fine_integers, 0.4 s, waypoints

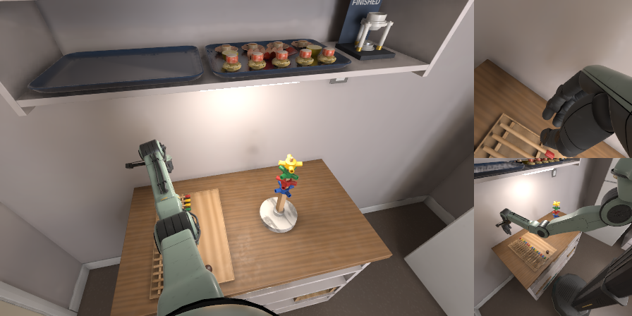R 811 198 171, -15 -1 -99, 99 2 -15, 13, tips 19 40 148, 31 72 150, 8 72 149, -13 49 79. Base. Head -11 43. Camera 112 -15 912, 72 -14 -68, -19 -98 0
81135,19833,17116,-21258,-21644,1727,1297,1945,4011,14836,3081,7230,14993,813,7206,14946,-1345,4852,7946,0,0,0,-1914,7520

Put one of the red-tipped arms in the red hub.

81191,19835,6478,-21214,-21603,1759,1330,1963,4057,14846,3079,7238,14992,813,7121,14907,-1345,4788,7943,5,0,0,-1911,7525
